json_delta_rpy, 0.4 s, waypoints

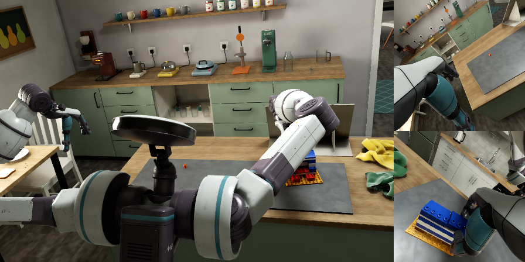R 757 -349 112, -6 -4 -100, -96 -26 7, 25, tips 25 28 134, 25 89 136, 9 56 79. L 361 459 395, 0 0 -100, -100 1 0, 119, tips 21 14 152, 30 -130 154, 6 -130 154. Base. Camera -707 -433 962, 85 31 -42, 28 -95 -13

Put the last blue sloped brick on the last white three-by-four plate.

{"right": {"position": {"x": 0.6, "y": -0.8, "z": -2.8}, "rotation": {"roll": 0.0, "pitch": -0.1, "yaw": 0.0}, "grip": 0.07, "thumb": {"thumb_x": 0.1, "thumb_y": 10.2, "thumb_z": -3.0}, "index": {"index_x": 1.9, "index_y": -11.8, "index_z": -4.8}, "middle": {"middle_x": 0.0, "middle_y": 0.1, "middle_z": 0.0}}, "left": {"position": {"x": -0.2, "y": -0.1, "z": 0.1}, "rotation": {"roll": 0.1, "pitch": 0.2, "yaw": 0.4}, "index": {"index_x": 0.0, "index_y": 0.1, "index_z": 0.0}, "middle": {"middle_x": 0.0, "middle_y": 0.1, "middle_z": 0.0}}, "base": {"forward": 0.0, "left": -0.3, "turn_left": 0.0}}
